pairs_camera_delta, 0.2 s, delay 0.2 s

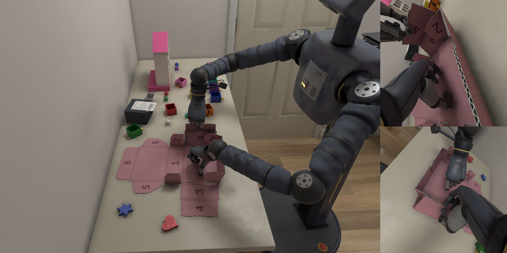R 48 -2 1217, 4 62 79, -11 78 -61, 0, tips 18 39 105, 19 54 107, 7 45 62, -10 43 56, -22 41 51. L 28 172 1155, -34 78 53, 19 61 -77, 30, tips 15 -16 107, 16 -78 108, 6 -44 74, -10 -41 66, -22 -39 60. Base. Camera 849, -2 -79 -62

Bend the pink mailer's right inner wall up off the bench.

R: position x=-4 y=+21 z=-25 rotation rx=+7.4 ry=+0.7 rz=-0.8 thumb thumb_x=+3 thumb_y=+19 thumb_z=-12 index index_x=+5 index_y=-19 index_z=-18 ring ring_x=+0 ring_y=+0 ring_z=+0 little little_x=+1 little_y=+0 little_z=+1 | L: position x=+4 y=+17 z=+11 rotation rx=-0.3 ry=+0.7 rz=-0.9 grip=-3 thumb thumb_x=+5 thumb_y=-2 thumb_z=+2 index index_x=+1 index_y=+3 index_z=+2 ring ring_x=+0 ring_y=+0 ring_z=+0 little little_x=+0 little_y=+0 little_z=+0 | base forward=+0 left=+0 turn_left=+0.0
